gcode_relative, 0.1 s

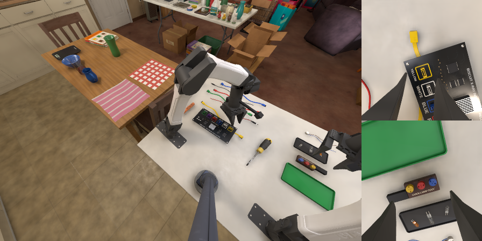R 397 -295 917, -4 2 -100, 1 100 2, 75. L 323 67 880, -9 -26 -96, -91 41 -2, 40. Camera -112 48 1430, 37 37 -85, 70 -71 0

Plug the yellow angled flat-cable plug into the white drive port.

T2 G91 G1 X-4.2 Y-11.9 Z-6.9 A-0.8 B0.4 C3.8 S34.0
